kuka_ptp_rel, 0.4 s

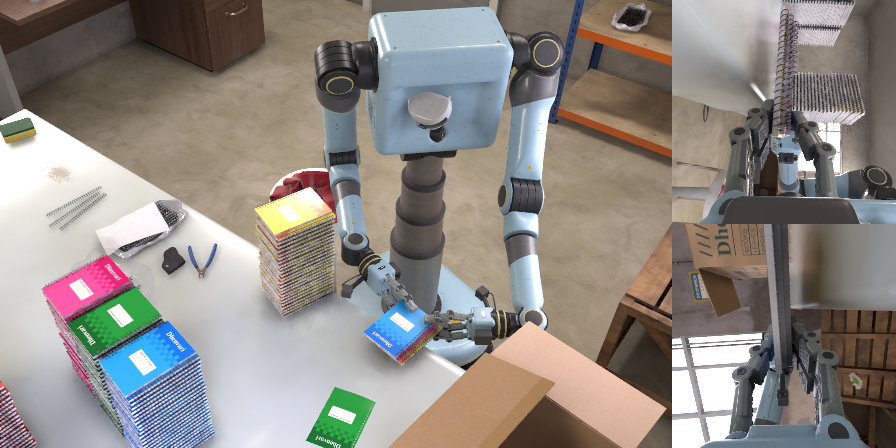R joints -17 -3 107 -94 28 -1, 464 -121 783, 89 45 -6, -5 -3 -100, 16. L joints 37 -10 40 79 -90 -17, 501 -92 781, -16 -99 -3, -1 -3 100, 17. Torso joints 376. Camera 1495 -399 2036, -73 8 -68, 11 99 -1

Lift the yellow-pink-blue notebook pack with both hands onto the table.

R: PTP_REL {A1 0.63, A2 0.40, A3 -2.05, A4 3.07, A5 -0.19, A6 -3.05}
R: GRIP(0.0)
L: PTP_REL {A1 2.60, A2 0.23, A3 -6.26, A4 0.50, A5 0.76, A6 -3.62}
L: GRIP(0.1)
